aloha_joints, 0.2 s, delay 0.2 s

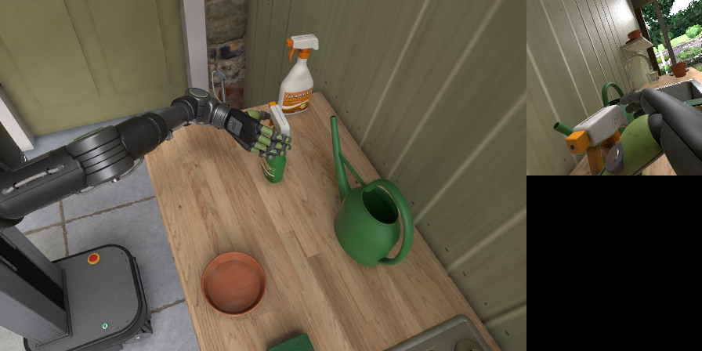R joints 112 7 47 68 43 86 -1, 701 -113 1096, 93 -15 -33, -5 -96 27, 83, tips 16 -16 107, 25 113 102, 7 114 107, -11 112 104, -31 105 85. Torso joints 772. Camera 383 -645 1765, 28 51 -81, 92 -38 8
[1.959, 0.122, 0.828, 1.178, 0.749, 1.495, -0.021, 1.00, 0.016, -0.016, 0.107, 0.025, 0.113, 0.102, 0.007, 0.114, 0.107, -0.011, 0.112, 0.104, -0.031, 0.105, 0.085, 0.772]

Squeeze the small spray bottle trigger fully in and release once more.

[1.958, 0.125, 0.825, 1.182, 0.746, 1.489, -0.019, 1.00, 0.016, -0.011, 0.109, 0.025, 0.109, 0.105, 0.007, 0.111, 0.109, -0.011, 0.110, 0.105, -0.031, 0.101, 0.088, 0.772]
